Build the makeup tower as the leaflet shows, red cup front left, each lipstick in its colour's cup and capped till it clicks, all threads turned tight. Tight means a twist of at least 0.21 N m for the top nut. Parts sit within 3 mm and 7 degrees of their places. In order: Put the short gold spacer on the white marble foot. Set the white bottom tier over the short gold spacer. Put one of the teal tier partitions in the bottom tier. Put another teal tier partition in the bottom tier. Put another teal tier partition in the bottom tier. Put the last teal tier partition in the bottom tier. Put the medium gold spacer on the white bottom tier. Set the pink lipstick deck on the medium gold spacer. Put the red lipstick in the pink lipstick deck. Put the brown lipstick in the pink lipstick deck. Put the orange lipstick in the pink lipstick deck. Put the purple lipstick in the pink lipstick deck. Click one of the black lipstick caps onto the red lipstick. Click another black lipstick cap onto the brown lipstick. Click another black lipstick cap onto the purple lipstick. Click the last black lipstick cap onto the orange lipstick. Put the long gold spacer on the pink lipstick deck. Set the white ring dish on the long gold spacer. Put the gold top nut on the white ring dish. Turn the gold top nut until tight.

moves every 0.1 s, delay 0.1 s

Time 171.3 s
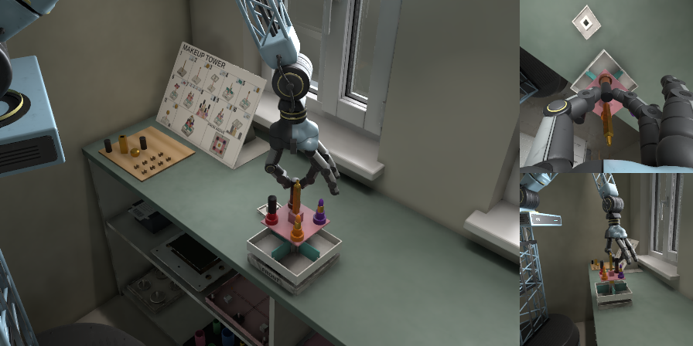C536 R521697509506600499600494494013t500481675i530600675m500518677r470595676e461527515

R500505500t500514495i500499500m500478491
R500506500t500505498m500492497
R500504500t500499500i500501500m500500501
R500502500i500501500m500501500
R500502500t500499500
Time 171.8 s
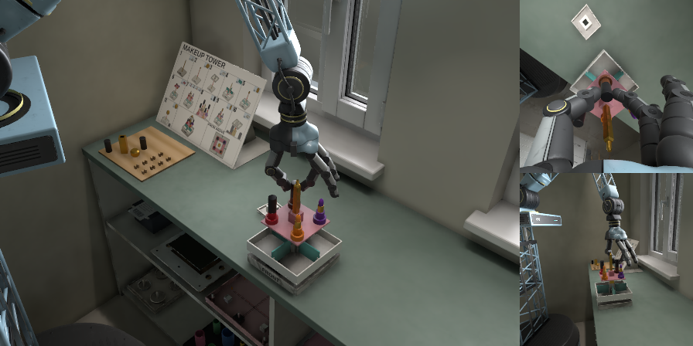C536 R521699509505600499600494494017t500479675i530600674m500519678r470595676e462528515

Rm500500499
Rt500497499m500502499
Rt500493500i500508495m500507500r500510495
Rt500491500i500513492m500508500r500517491
Rt500494501i500514491m500505501r500517490
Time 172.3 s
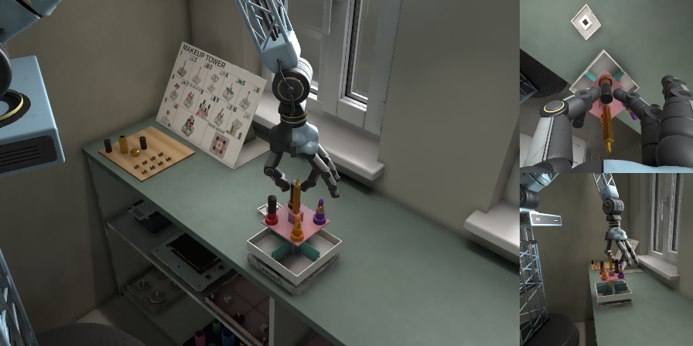C536 R521699509506600499600494494025t500475675i530603673m500524678r470599675e462529515

Ri500514490r500516489
R499498500i500511491r500514490
R500489500i500510492r500512491
R499479501i500507494
R491472508500502500500r500503497
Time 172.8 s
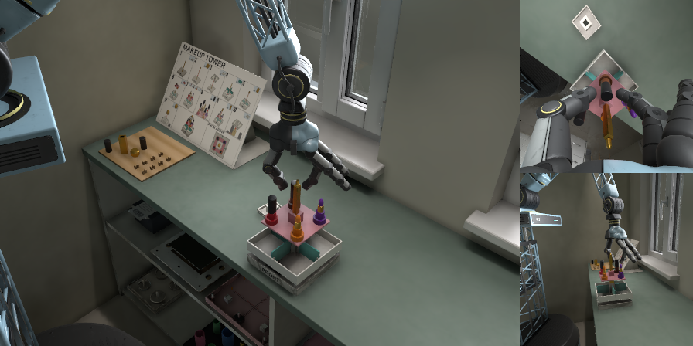C536 R521696510506600499600494494033t500471676i530622659m500527678r470623659e461528515

R481472517500504500500
R469481531500506501500i500502498r500501499
R459493540499506501500r500504496
R454503544499506501500
R453507544500506500500r500504496e472497535
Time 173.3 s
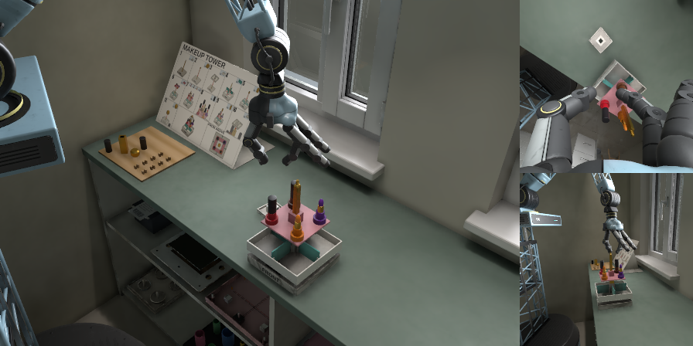C536 R507687523505600498599495485033t500471676i530622659m500527678r470622659e448518523

R454509543500506500500
R454510543500505500500r500503498
R454512544500504501500
R454513544500504501500r500503497
R455513543500505501500r500501499
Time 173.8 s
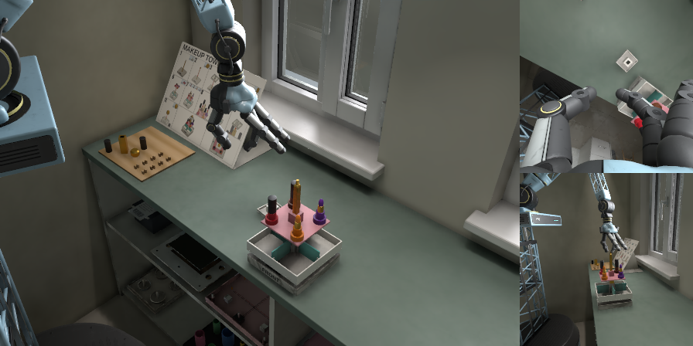C536 R483693547505600498597495475033t500471676i530622659m500527678r470624658e434518541

R454514543500505500500
R455515543501504500500
R455516543501504500500
R455516543501505500500
R454517543500505500500
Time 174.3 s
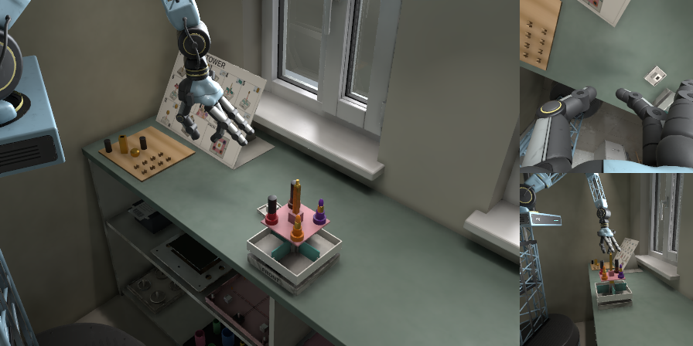C536 R459700570504600498594495467033t500471676i530622659m500527678r470624657e418523558

R455517543500504500500
R455518542500504501500
R456518542501504500500
R456519542501505500500
R456519542501505500500e454523525
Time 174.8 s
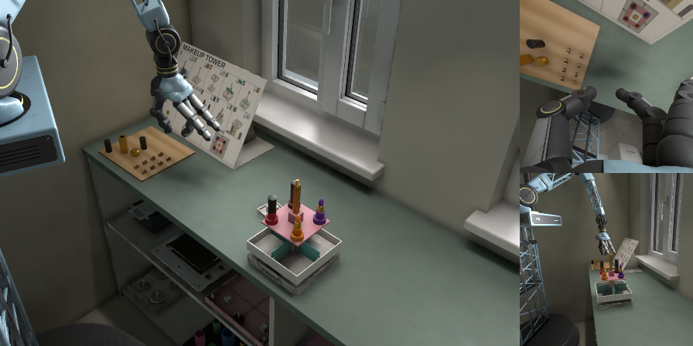C536 R436710592504600497591495459033t500471676i530622659m500527678r470624657e397532575

R456520542501505500500
R456522542501505500500
R457523541501505500500
R460523538501505500500
R464522533501505500500
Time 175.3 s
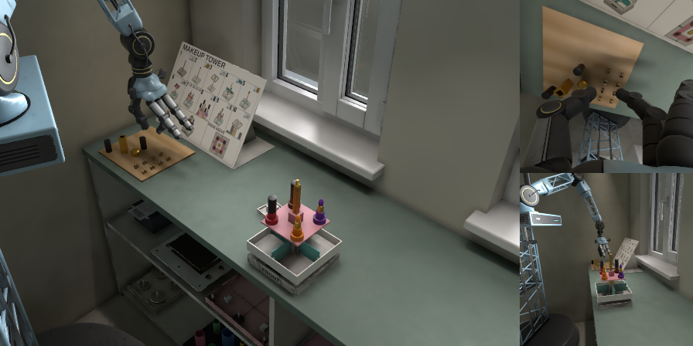C536 R413721615503600497587496450033t500471676i530622659m500527678r470624657e373546587

R474520524501504500500
R484517516501504500500
R493509507
R497503502
hold
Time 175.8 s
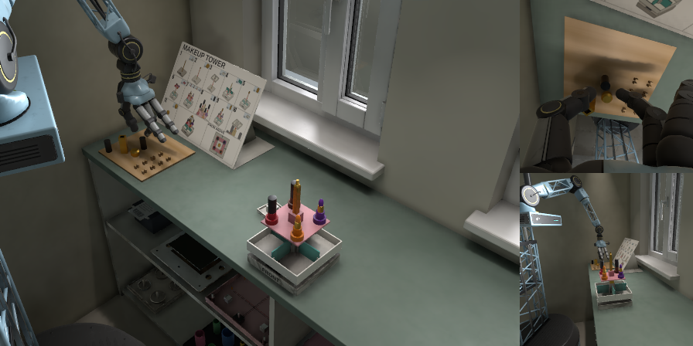C536 R403730624503600497583496444033t500471676i530622659m500527678r470624657e360558592

hold
R501506500
R501513499
R501518499
R500518500t500502500i500502498m500498500
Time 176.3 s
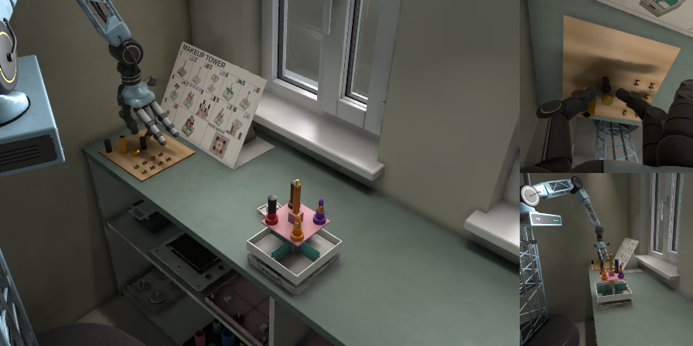C536 R403733624503600498583496445033t500471676i530622659m500527678r470624657e362560593

R500515500t500505500m500494500
R500510499t500505500
R500506499t500505500m500494500
R500502500t500505500m500494500
Rt500505500m500494500
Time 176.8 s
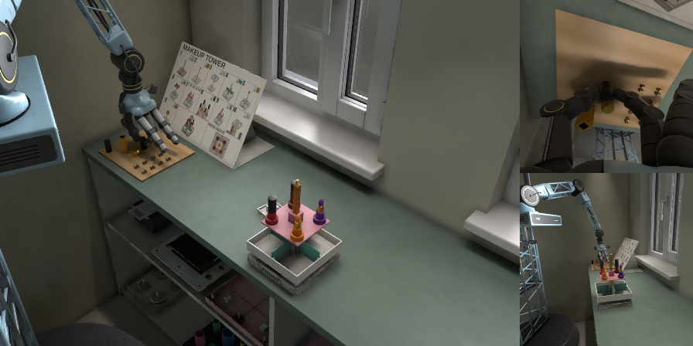C536 R403739624503600498583496445022t500476676i530622660m500521678r470624657e364565595

Rt500505500m500494500
Rt500503499m500494498
Rt500510496i500500499m500483493r500495504
R500499500t500517492i500496503m500473486r500493506
R501489499t500520491i500493506m500470485r500493506
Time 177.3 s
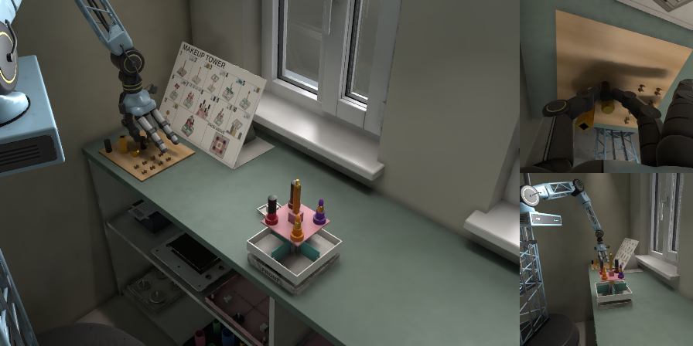C536 R403739624503600498583496445015t500479676i530620661m500517678r470622659e364565595

R503478497500501500500t500520492i500493505m500470485r500492506
R513469488500504500500i500495503r500492506
R524467476499507500500i500496503r500492506e512470489
R535467467500507500500i500493504r500492505e523468487
R539468462500507501500i500493504r500492505e530467485
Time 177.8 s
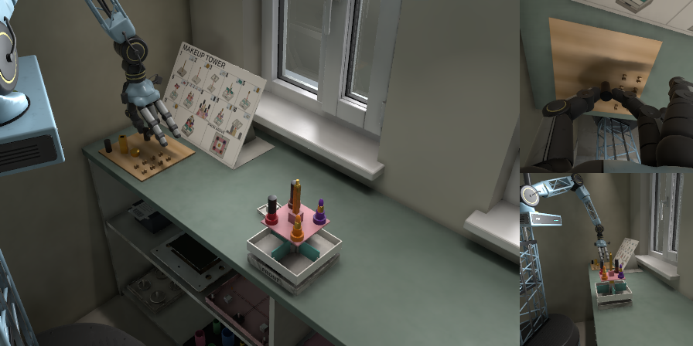C536 R408728619503600498580496440014t500480675i530610668m500517678r470612667e366554591

R542470460499506501500i500496502r500492505e534469484
R542472460499506500500i500496502r500492505
R542473460499506500500i500495503
R542473460499506500500
R543474459499506500500
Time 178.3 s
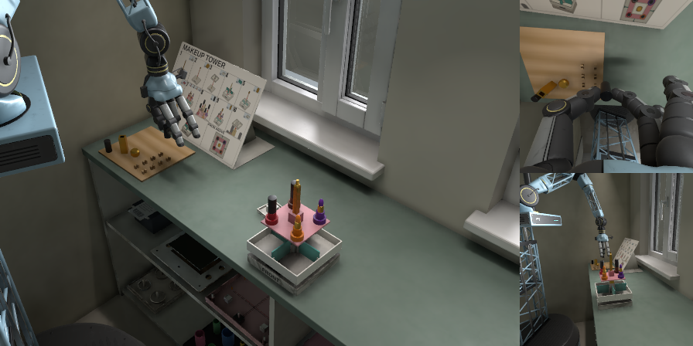C536 R432711597503600498572497431013t500480675i530601674m500517678r470600675e384538581

R543476459499506500500
R543476458500505500500
R544476459500505500500e527483479
R544477458499506500500
R543478459499506500500
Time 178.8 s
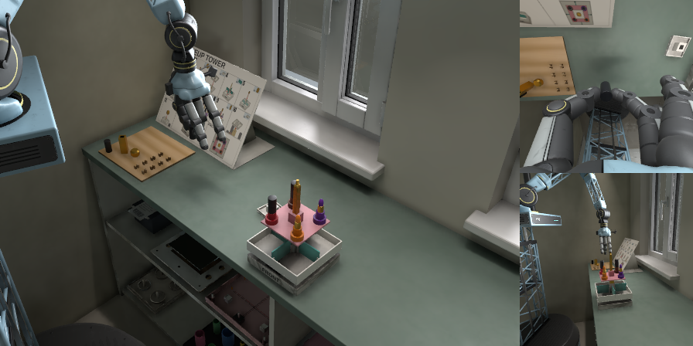C536 R454698575502600498565497424013t500480675i530599675m500517678r470599675e401526569

R543479458499505500500
R544479458500505500500
R545480458500506500500
R544481458499506500500
R545481458499505500500e521497485
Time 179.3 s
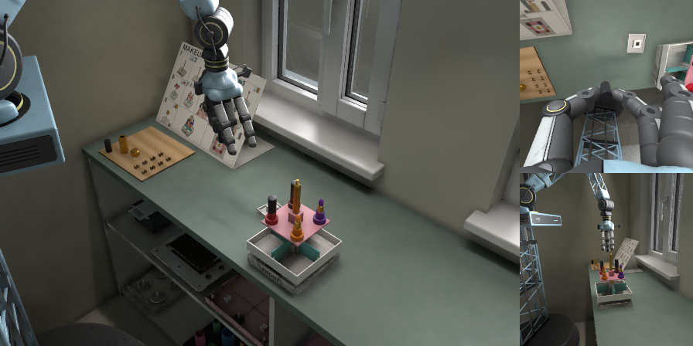C536 R477687553502600497556497418013t500480675i530599675m500517678r470599675e414519557

R544482458500505500500e522499484
R545483458500506500500e524500483
R545485457499506500500e526502483
R546486456499506499500e527504484
R545488456500506499500e528507484
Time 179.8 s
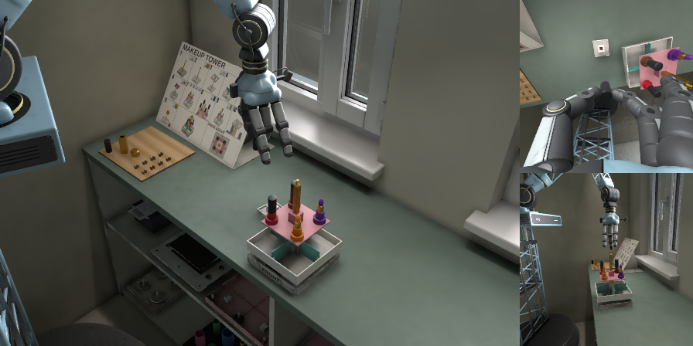C536 R500678530501600497548496412013t500480675i530599675m500517678r470599675e427518548

R545490456500506500500
R546493457500506500500
R547497456500507499500
R546503457500507499500
R540513461500507499500
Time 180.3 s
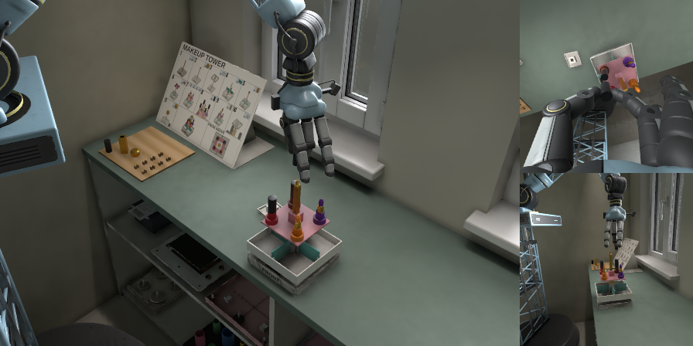C536 R524674507501600497537496407013t500480675i530599675m500517678r470599675e443524538

R533522468500507500500
R521525480500506499500
R510523491e516520500
R502513498499501499500e506511503
Re501503502
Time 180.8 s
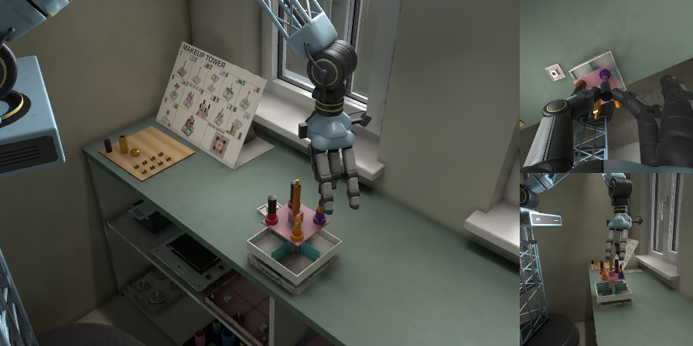C536 R536685495501600497529496404013t500480675i530599675m500517678r470599675e459536532

R500500500
hold
R499501500
R498506500500500499500
R498511499500500498500
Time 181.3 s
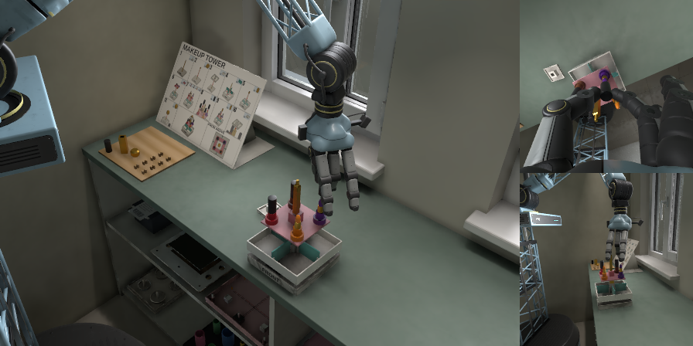C536 R536686495501600496528496404013t500480675i530599675m500517678r470599675e459537533

R498516498500500498500
R500517499
R500518500
R500518500
R499517500
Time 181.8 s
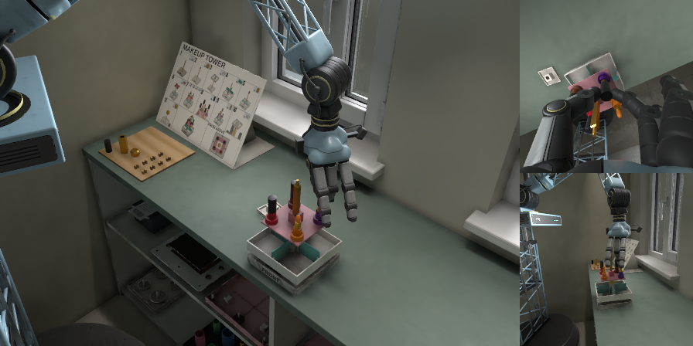C536 R536694494503600496528495404013t500480675i530599675m500517678r470599675e462541532

R500514500
R500511500e504509502
R500509500
R499507500
hold
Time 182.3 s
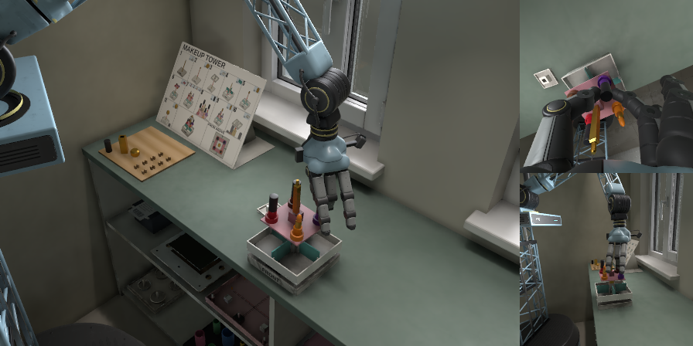C536 R536699495504600496528495404013t500480675i530599675m500517678r470599675e464545532

hold
R498501499
R498496499
R499493499
R500490500
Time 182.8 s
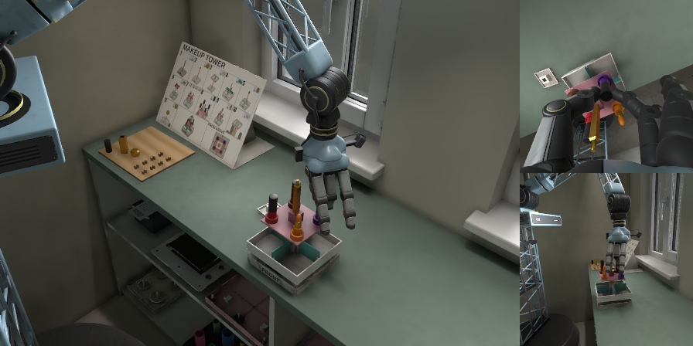C536 R536699494503600496528495404013t500480675i530599675m500517678r470599675e464544532

hold
R500497500
hold
hold
R500503500
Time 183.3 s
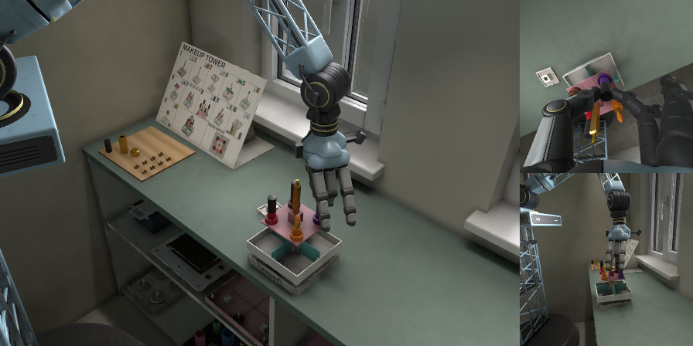C536 R536696494503600496528495404013t500480675i530599675m500517678r470599675e463543532

R500506500t500515494m500477490
R500506500t500505498m500492497
R500504500t500499500m500500501
Rm500501500
R500501500t500499500
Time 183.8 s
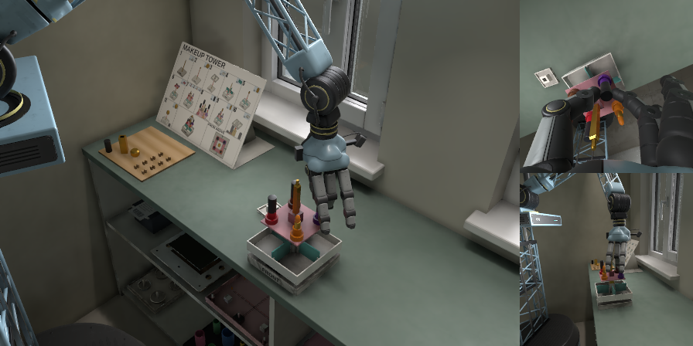C536 R536699494503600496528495404017t500478675i530599675m500518679r470599675e464544532

R500501500t500499500m500500499
Rt500497500m500502499
Rt500492500i500508495m500508499r500508495
Rt500491500i500514491m500509500r500514491
Rt500495500i500519487m500506500r500519487
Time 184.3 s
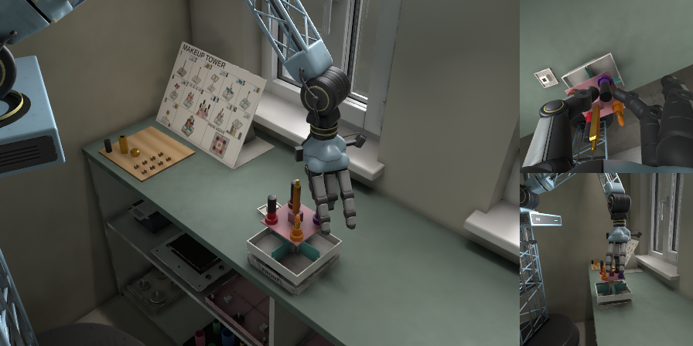C536 R536699494503600496528495404026t500474676i530602673m500523677r470602673e464544532

R500498500t500499500i500516489r500515489
R500489500i500513490r500513490
R500478500t500501500i500508493r500509493
R499463502
R496455507500500501500i500505496
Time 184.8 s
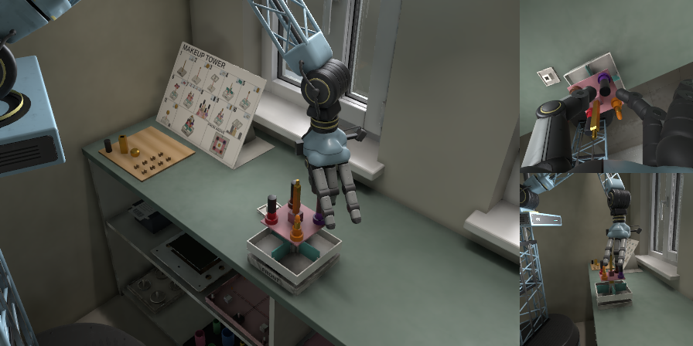C536 R536693494503600496528495404033t500471676i530621660m500527678r470624658e462541532

R485459521499500502500i500505496e470476517
R473471537499500503500e465481527
R465484548499500504500e464486530
R461493550499500504500e465490529
R460501549499500503500e466494528
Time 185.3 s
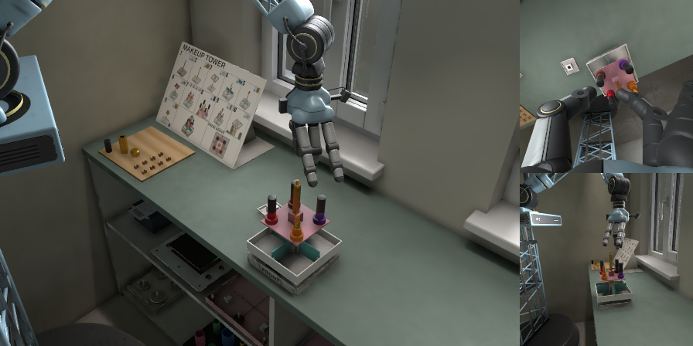C536 R524677511500600495528495404033t500471676i530625657m500527678r470625657e447529541

R459504548499500503500e467495526
R457507547499500503500e469497525
R457508546500500503500e469498523
R456510544500500503500e469500522
R455511543500500503500
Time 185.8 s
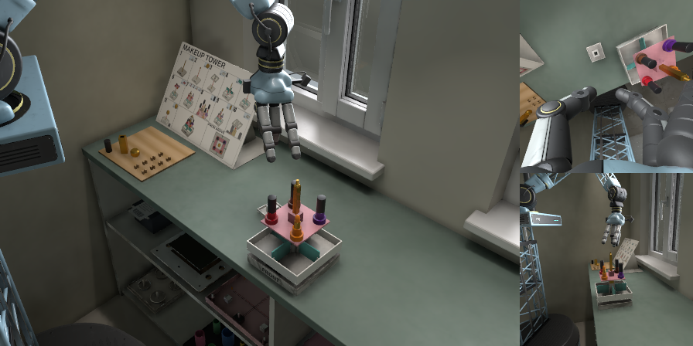C536 R503679535496600494528495404033t500471676i530625657m500527678r470625657e429526555

R455512543500500503500
R455513541
R454514540499499502500
R453515540499499502500e469507521
R453516539500500503500e470508520
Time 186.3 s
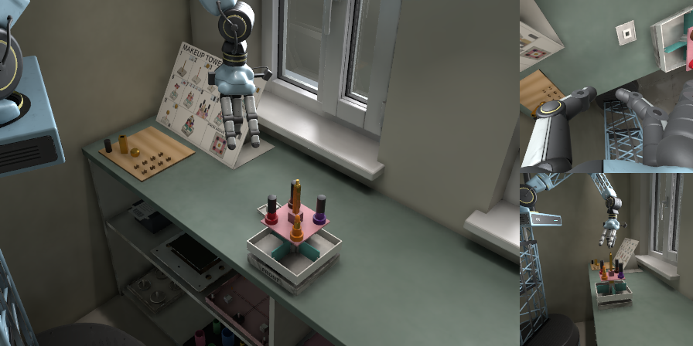C536 R479686558492599492529495404033t500471676i530625657m500527678r470625657e413527565

R453516538500500503500
R452516537
R451517536500500502500
R450518535500500502500
R451518534500500502500
